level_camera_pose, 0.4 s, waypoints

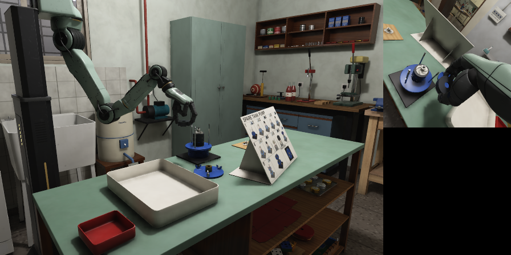R -37 244 1222, 1 100 0, 92 -1 -40, 51, tips 20 21 149, 31 90 150, 8 91 150, -13 51 68. Base. Camera 457, 0 22 98, 100 0 0
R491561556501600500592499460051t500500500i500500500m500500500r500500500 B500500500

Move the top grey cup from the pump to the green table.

R484594549500600500592500460036t501520497i499491499m500491498
